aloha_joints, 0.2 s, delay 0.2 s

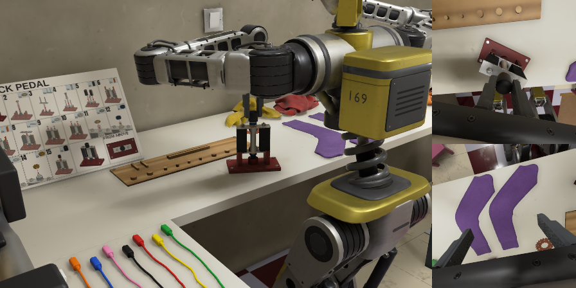R joints 101 78 -79 132 -73 105 -124, 300 -291 1052, 0 0 -100, 0 100 0, 110. L joints 88 27 -81 124 93 -98 -101, 307 55 986, 0 0 -100, -32 -95 0, 26. Torso joints 410. Base. Camera -619 805 1347, 78 -52 -36, -57 -82 -3
[1.528, 0.473, -1.415, 2.171, 1.619, -1.705, -1.766, 0.24, 1.757, 1.365, -1.371, 2.298, -1.282, 1.827, -2.167, 1.00, 0.410, 0.000, 0.000, 0.000]

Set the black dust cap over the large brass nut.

[1.505, 0.477, -1.436, 2.175, 1.583, -1.689, -1.770, 0.00, 1.757, 1.364, -1.371, 2.297, -1.282, 1.827, -2.167, 1.00, 0.410, 0.000, 0.000, 0.000]
